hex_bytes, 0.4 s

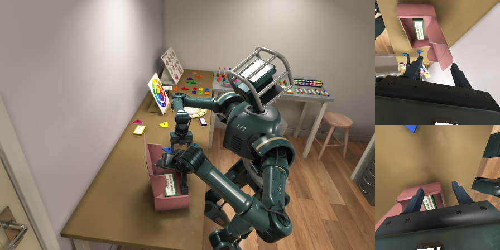R 0 797 1016, -1 100 -1, 99 1 17, 69. L -40 599 679, -36 70 62, -92 -35 -14, 70. Base. Camera 916, 2 52 85, 100 -5 0

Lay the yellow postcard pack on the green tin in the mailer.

C806A381381480C8A05748008008008008008005DD800800800
